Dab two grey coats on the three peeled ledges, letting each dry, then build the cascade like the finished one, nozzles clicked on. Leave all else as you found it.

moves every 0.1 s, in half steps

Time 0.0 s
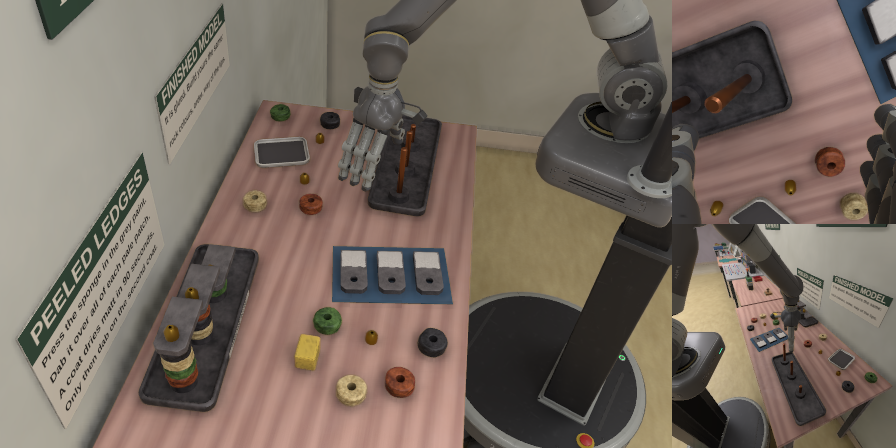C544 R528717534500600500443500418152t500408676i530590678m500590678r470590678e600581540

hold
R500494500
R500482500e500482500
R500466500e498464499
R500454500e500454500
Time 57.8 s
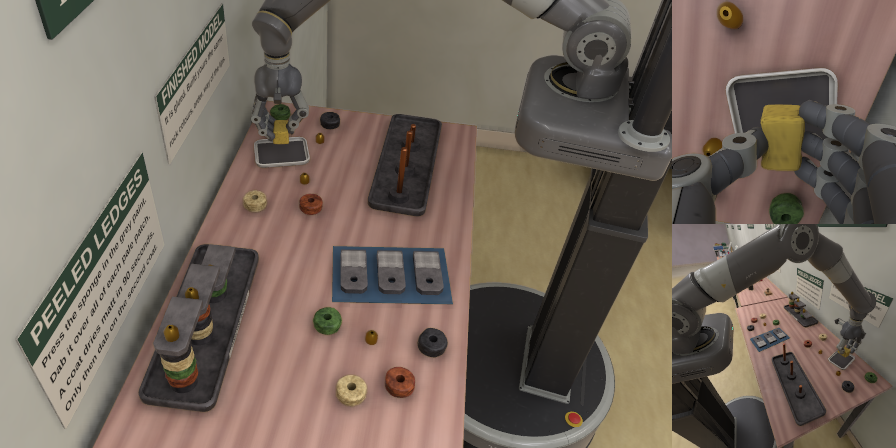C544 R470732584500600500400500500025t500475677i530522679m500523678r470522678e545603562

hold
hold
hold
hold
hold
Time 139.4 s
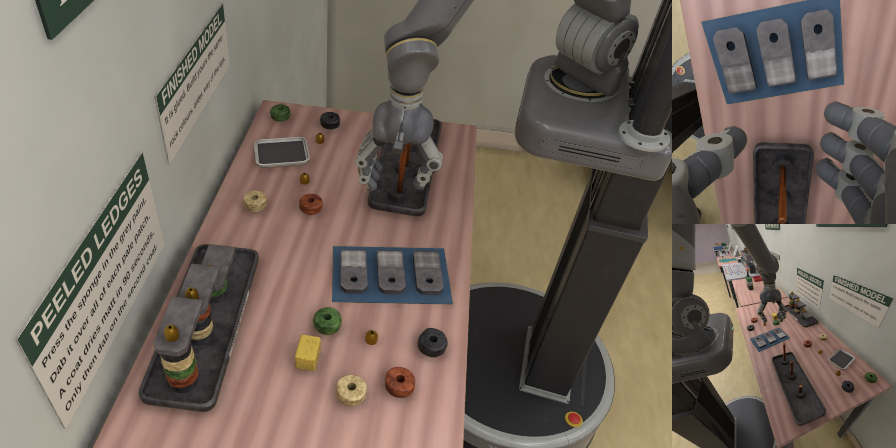C544 R535701497500600500403500524068t500453676i530544678m500545678r470544678e594555517

hold
hold
hold
hold
hold
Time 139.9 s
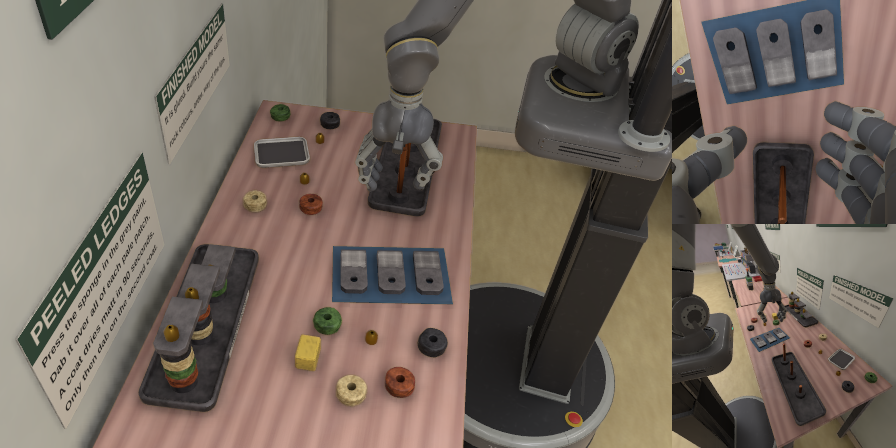C544 R535701497500600500403500524068t500453676i530544678m500545678r470544678e594555517

hold
hold
hold
hold
hold
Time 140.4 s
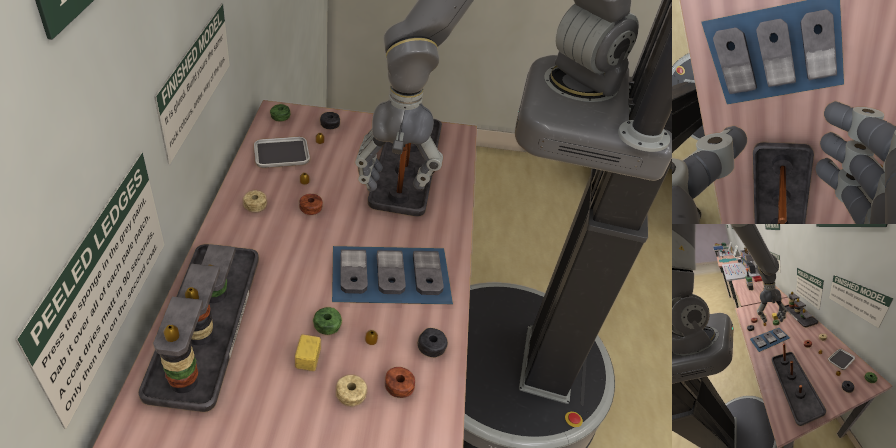C544 R535701497500600500403500524068t500453676i530544678m500545678r470544678e594555517

hold
hold
hold
hold
hold
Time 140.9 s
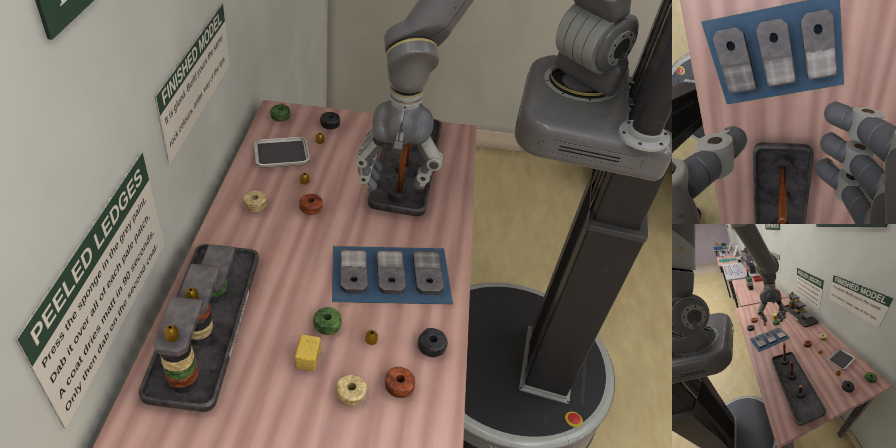C544 R535701497500600500403500524068t500453676i530544678m500545678r470544678e594555517

hold
hold
hold
hold
hold
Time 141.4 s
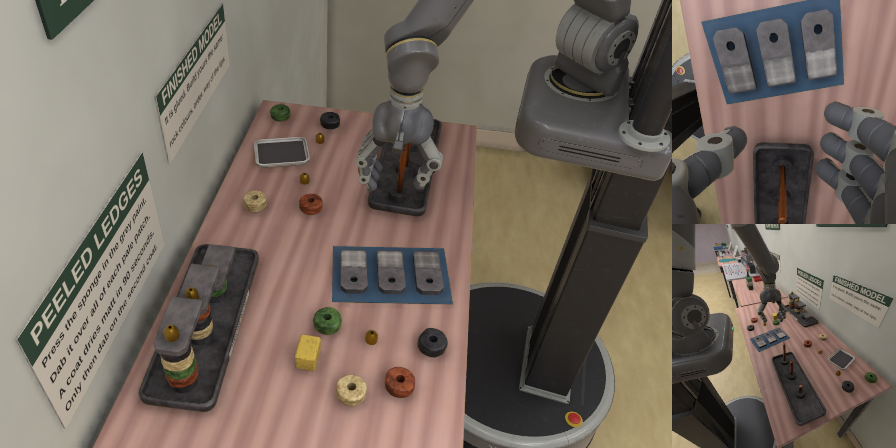C544 R535701497500600500403500524068t500453676i530544678m500545678r470544678e594555517

hold
hold
hold
hold
hold
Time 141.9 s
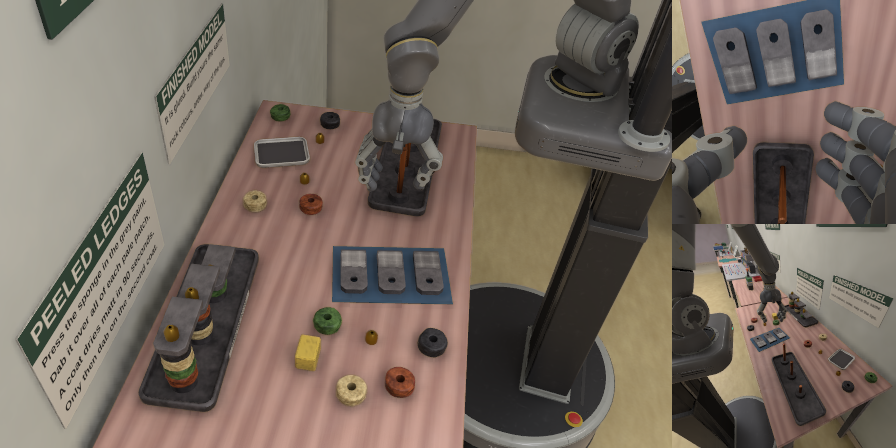C544 R535701497500600500403500524068t500453676i530544678m500545678r470544678e594555517

hold
hold
hold
hold
hold
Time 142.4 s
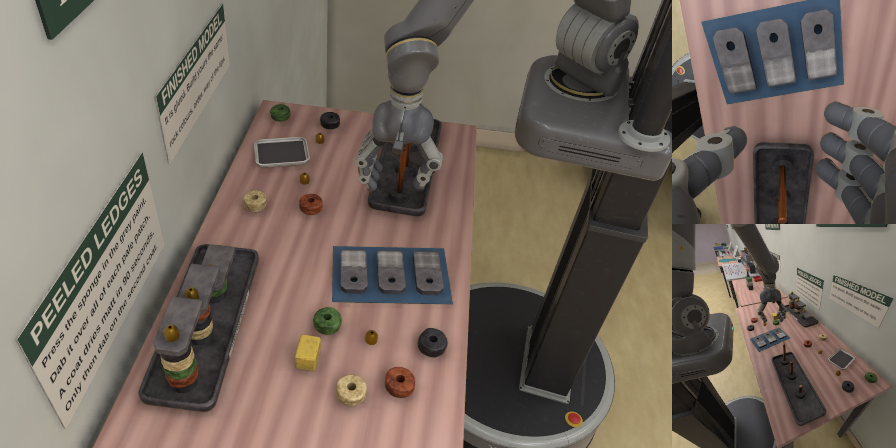C544 R535701497500600500403500524068t500453676i530544678m500545678r470544678e594555517

hold
hold
hold
hold
hold
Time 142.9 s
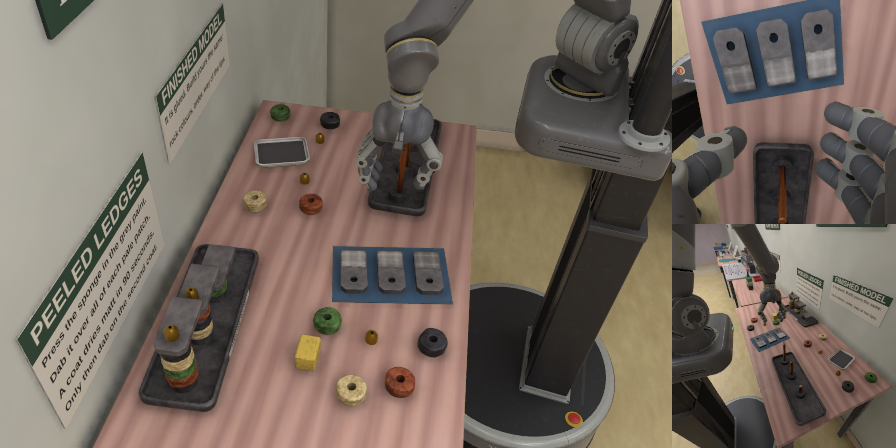C544 R535701497500600500403500524068t500453676i530544678m500545678r470544678e594555517

hold
hold
hold
hold
hold
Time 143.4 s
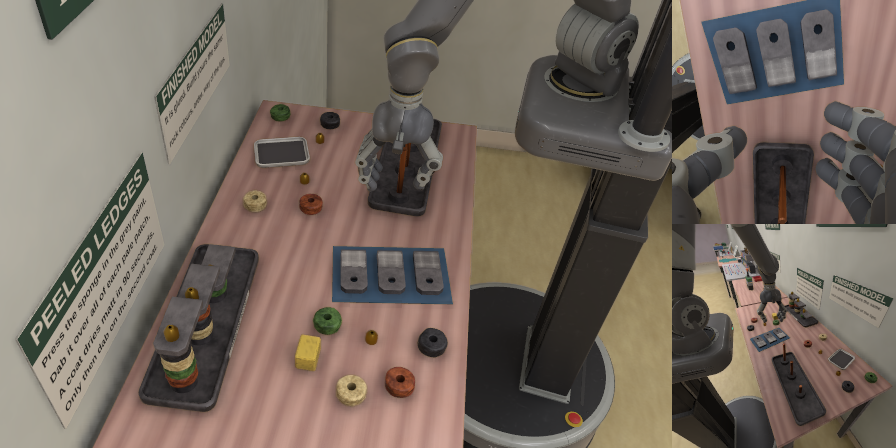C544 R535701497500600500403500524068t500453676i530544678m500545678r470544678e594555517

hold
hold
hold
hold
hold
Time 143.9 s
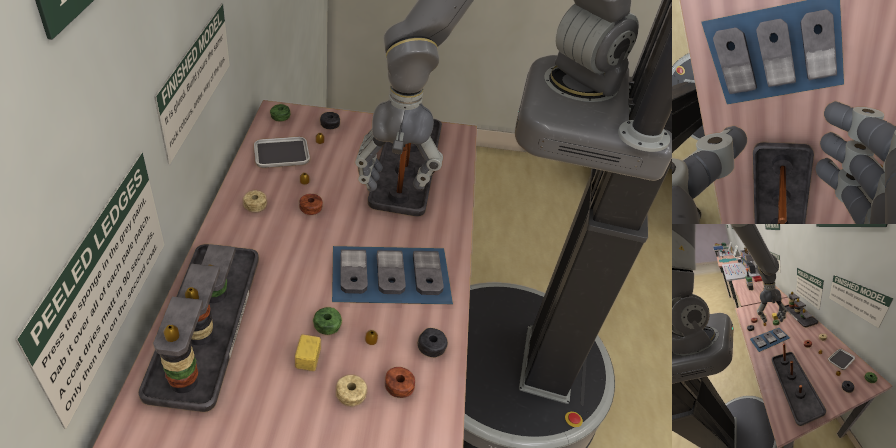C544 R535701497500600500403500524068t500453676i530544678m500545678r470544678e594555517

hold
hold
hold
hold
hold
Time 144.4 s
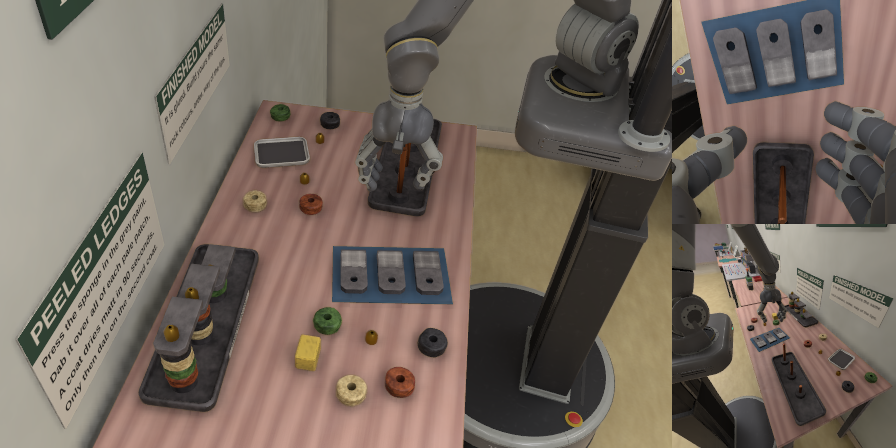C544 R535701497500600500403500524068t500453676i530544678m500545678r470544678e594555517

hold
hold
hold
hold
hold
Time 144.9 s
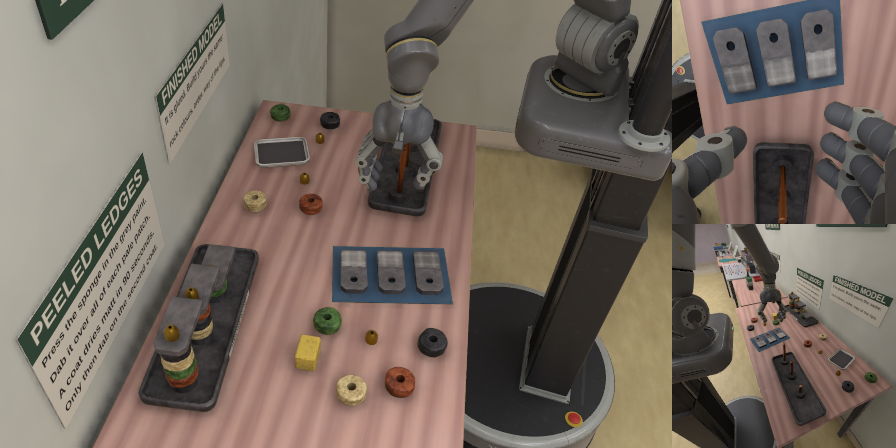C544 R535701497500600500403500524068t500453676i530544678m500545678r470544678e594555517

hold
hold
hold
hold
hold
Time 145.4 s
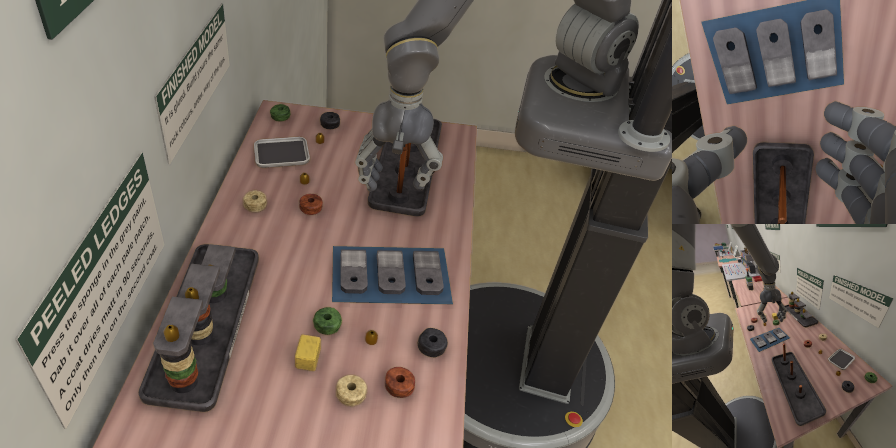C544 R535701497500600500403500524068t500453676i530544678m500545678r470544678e594555517

hold
hold
hold
hold
hold
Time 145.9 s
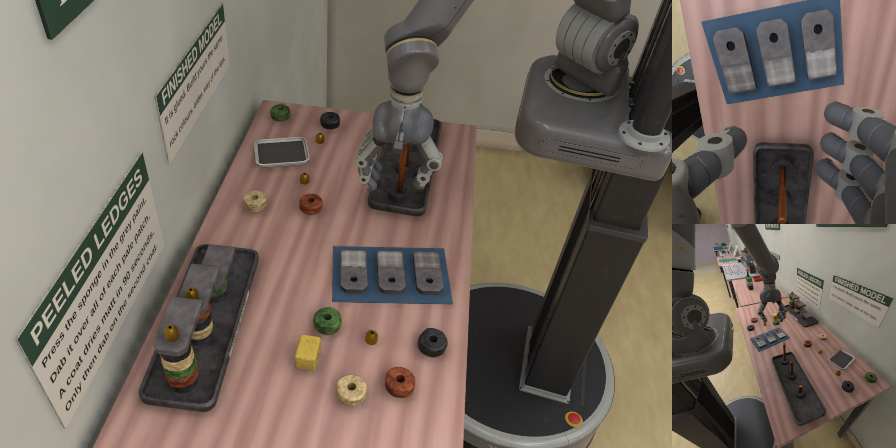C544 R535701497500600500403500524068t500453676i530544678m500545678r470544678e594555517

hold
hold
hold
hold
hold
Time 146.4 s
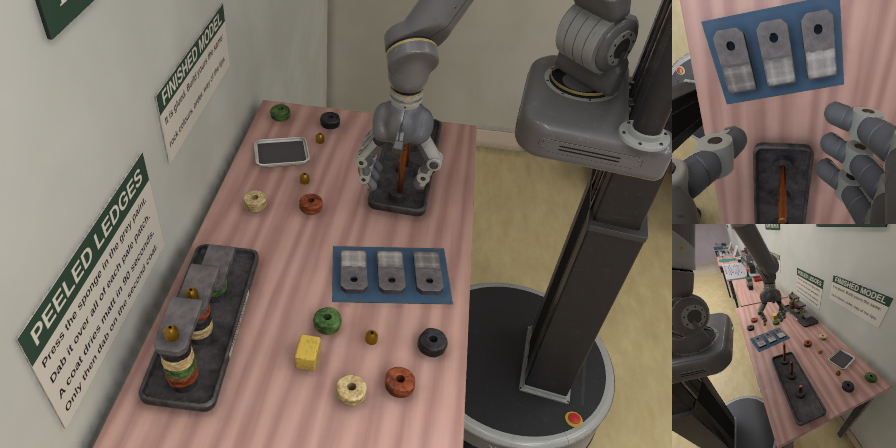C544 R535701497500600500403500524068t500453676i530544678m500545678r470544678e594555517

hold
hold
hold
hold
hold
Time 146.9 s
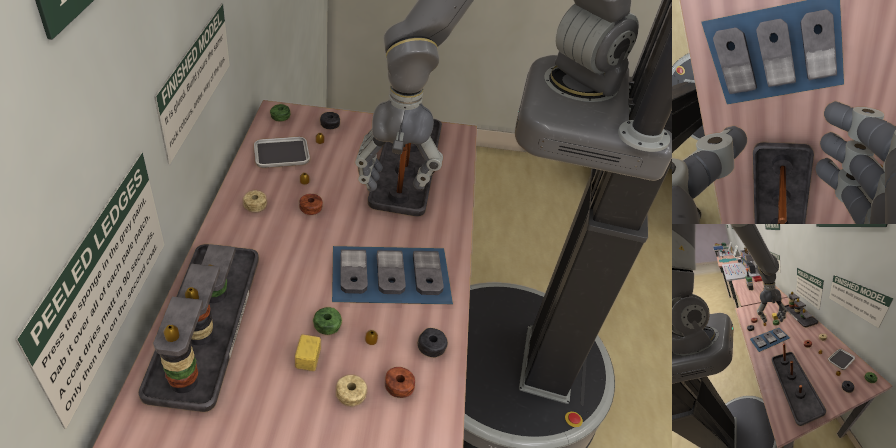C544 R535701497500600500403500524068t500453676i530544678m500545678r470544678e594555517

hold
hold
hold
hold
hold
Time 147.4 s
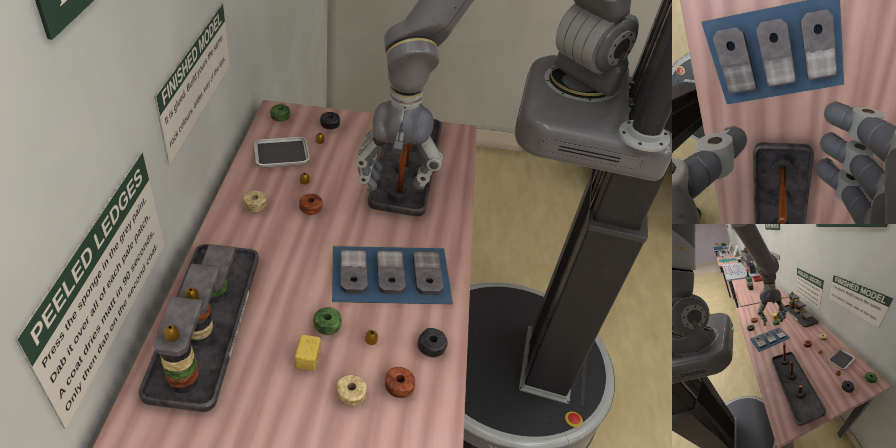C544 R535701497500600500403500524068t500453676i530544678m500545678r470544678e594555517

hold
hold
hold
hold
hold
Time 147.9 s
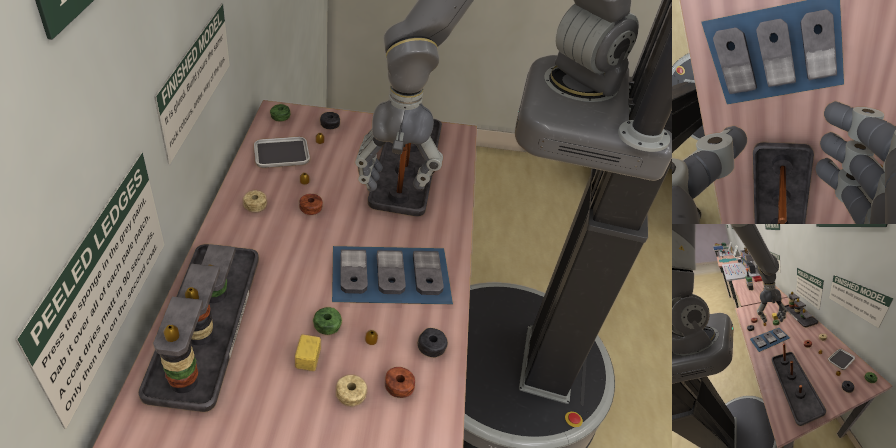C544 R535701497500600500403500524068t500453676i530544678m500545678r470544678e594555517

hold
hold
hold
hold
hold
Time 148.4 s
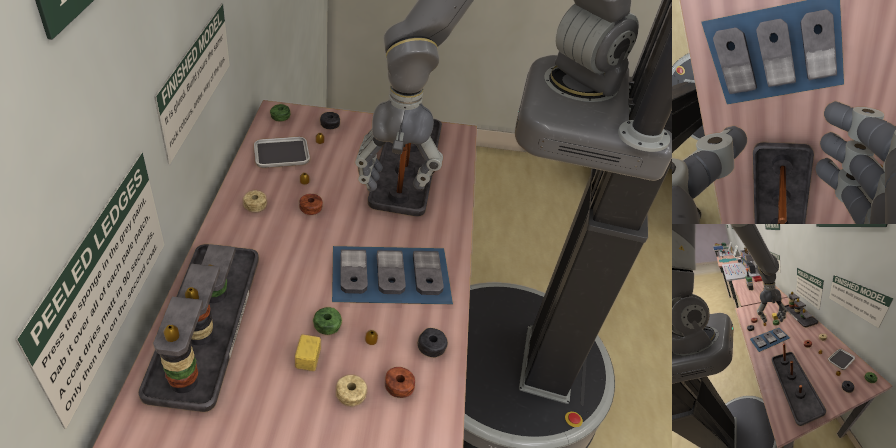C544 R535701497500600500403500524068t500453676i530544678m500545678r470544678e594555517

hold
hold
hold
hold
hold
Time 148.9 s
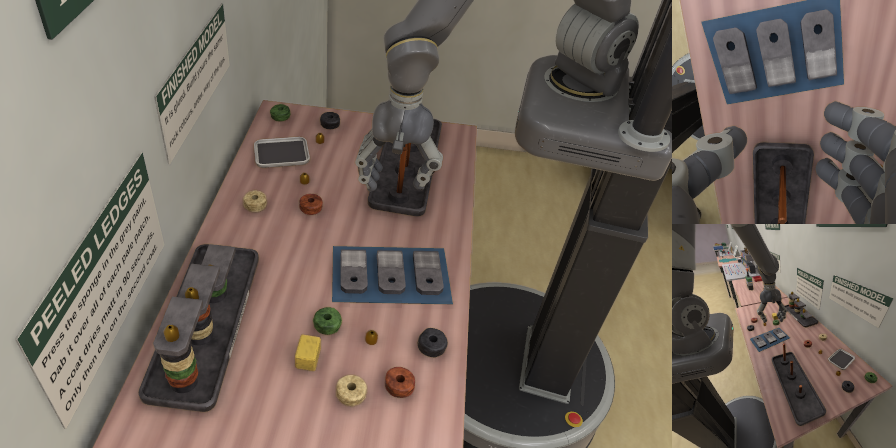C544 R535701497500600500403500524068t500453676i530544678m500545678r470544678e594555517

hold
hold
hold
hold
hold
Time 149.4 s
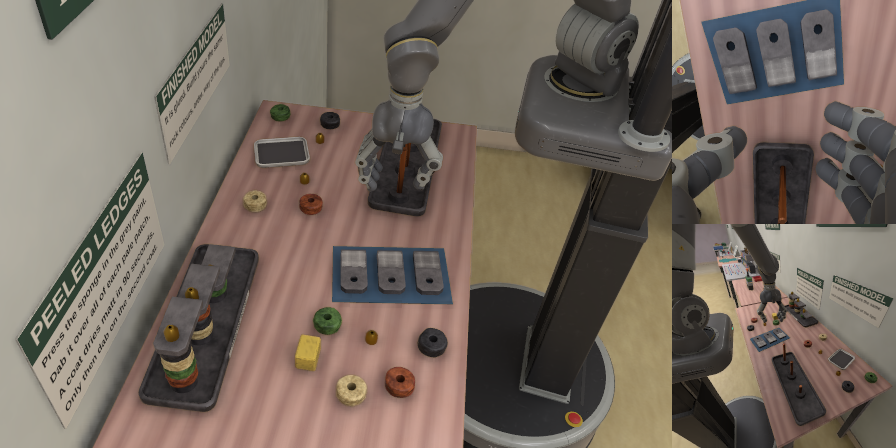C544 R535701497500600500403500524068t500453676i530544678m500545678r470544678e594555517

hold
hold
hold
hold
hold
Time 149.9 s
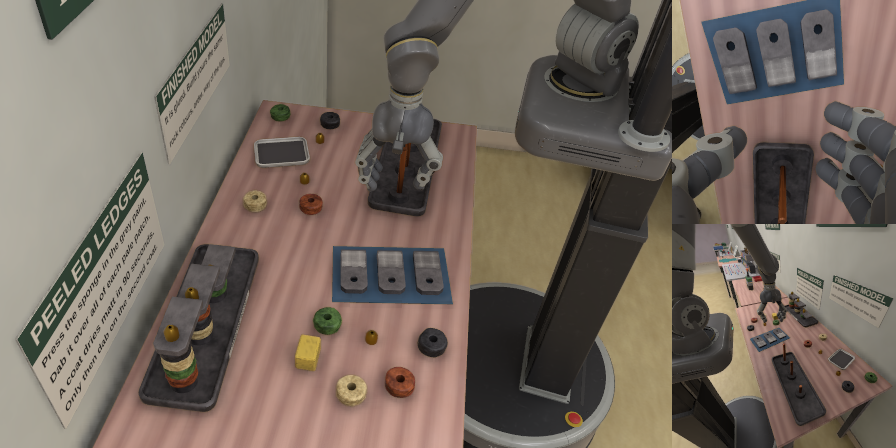C544 R535701497500600500403500524068t500453676i530544678m500545678r470544678e594555517

hold
hold
hold
hold
hold
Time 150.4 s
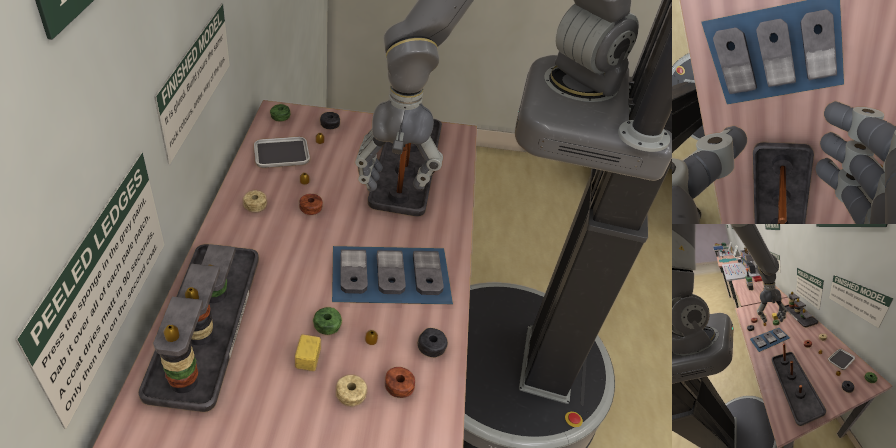C544 R535701497500600500403500524068t500453676i530544678m500545678r470544678e594555517

hold
hold
hold
hold
hold
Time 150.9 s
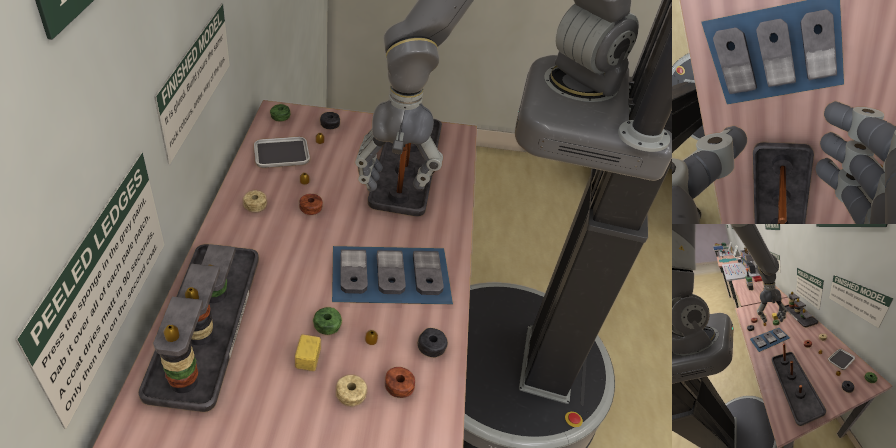C544 R535701497500600500403500524068t500453676i530544678m500545678r470544678e594555517

hold
hold
hold
hold
hold
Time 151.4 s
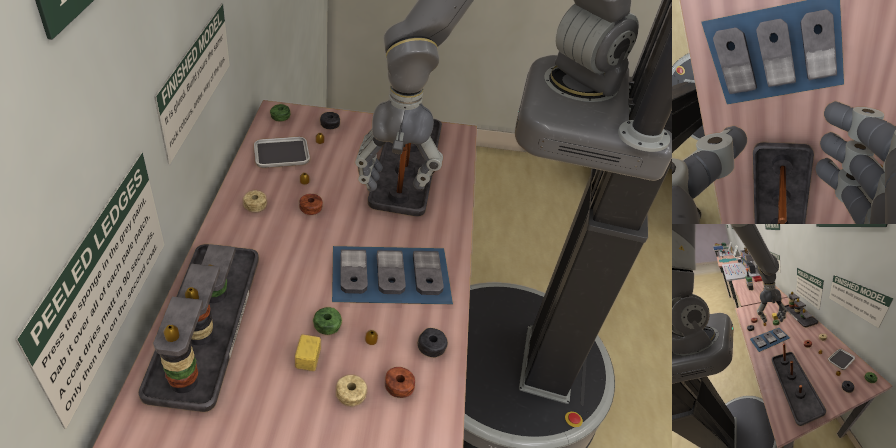C544 R535701497500600500403500524068t500453676i530544678m500545678r470544678e594555517

hold
hold
hold
hold
hold
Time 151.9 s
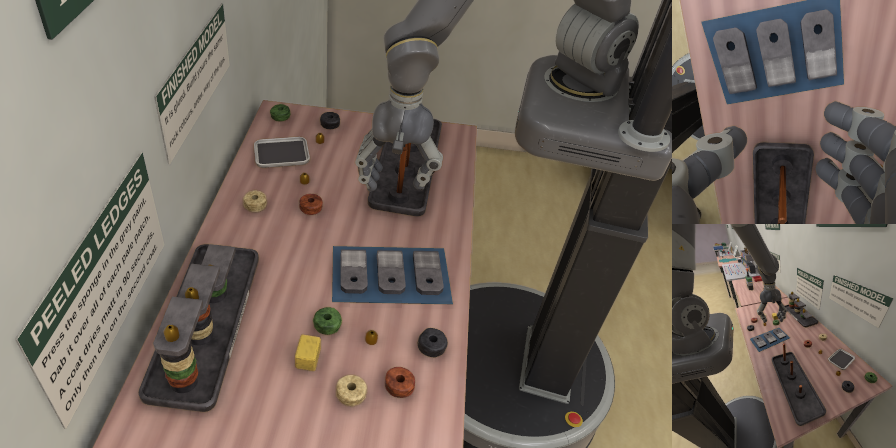C544 R535701497500600500403500524068t500453676i530544678m500545678r470544678e594555517

hold
hold
hold
hold
hold
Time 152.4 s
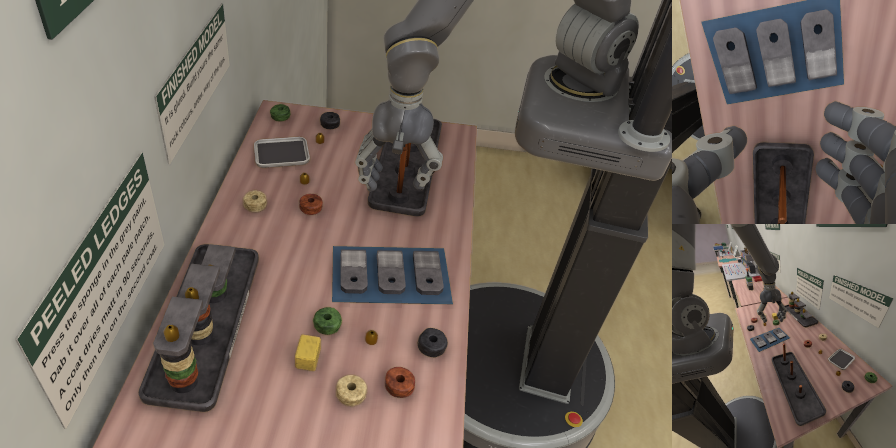C544 R535701497500600500403500524068t500453676i530544678m500545678r470544678e594555517

hold
hold
hold
hold
hold
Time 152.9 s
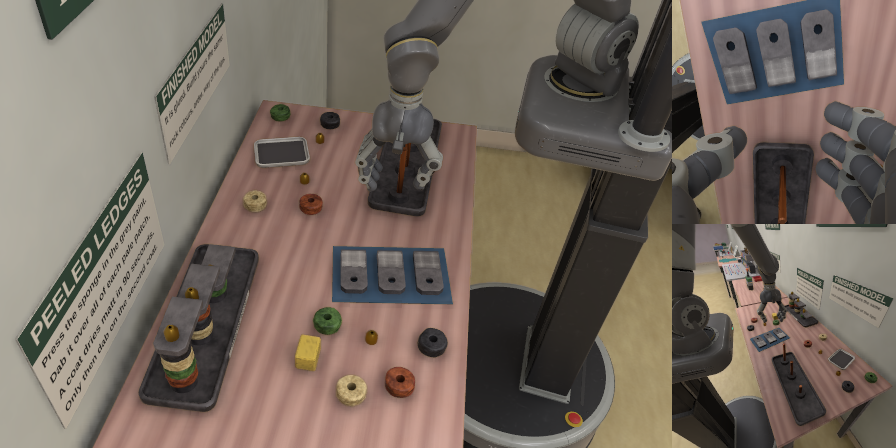C544 R535701497500600500403500524068t500453676i530544678m500545678r470544678e594555517

hold
hold
hold
hold
hold
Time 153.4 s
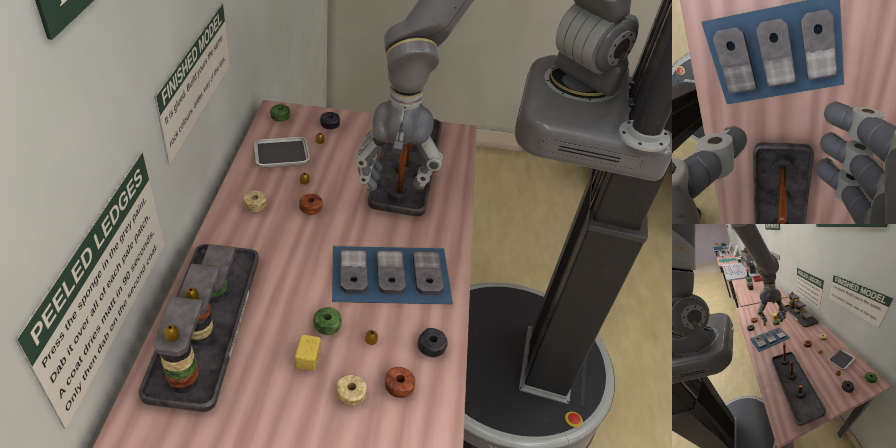C544 R535701497500600500403500524068t500453676i530544678m500545678r470544678e594555517

hold
hold
hold
hold
hold
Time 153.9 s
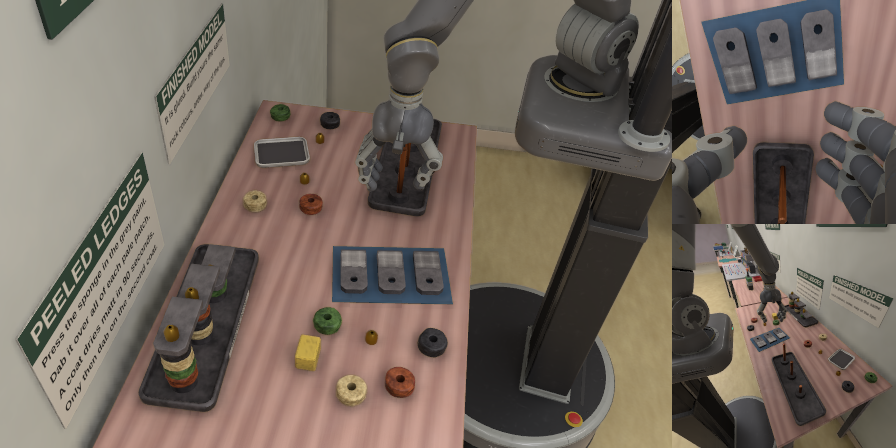C544 R535701497500600500403500524068t500453676i530544678m500545678r470544678e594555517

hold
hold
hold
hold
hold
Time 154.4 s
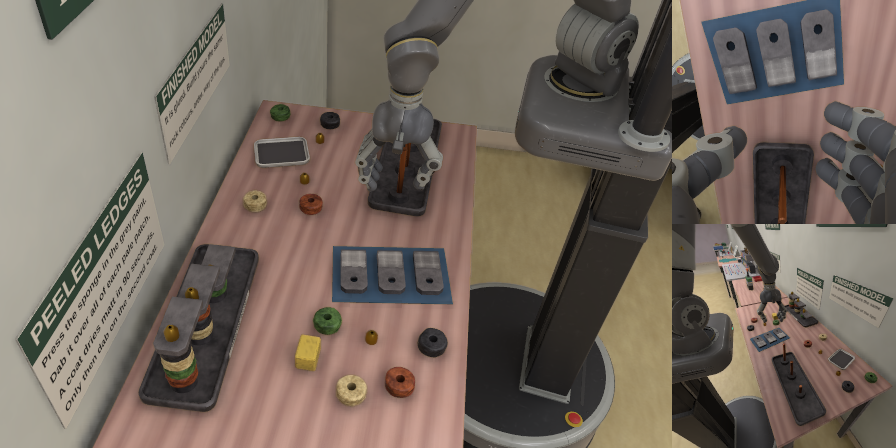C544 R535701497500600500403500524068t500453676i530544678m500545678r470544678e594555517

hold
hold
hold
hold
hold
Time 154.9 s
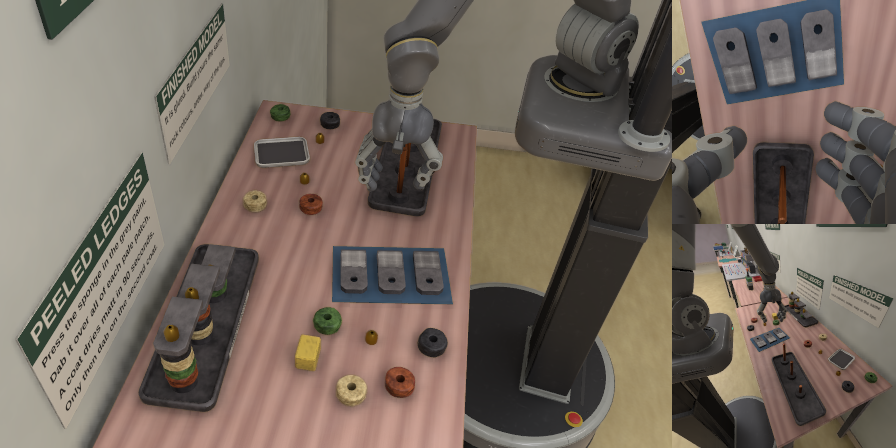C544 R535701497500600500403500524068t500453676i530544678m500545678r470544678e594555517

hold
hold
hold
hold
hold
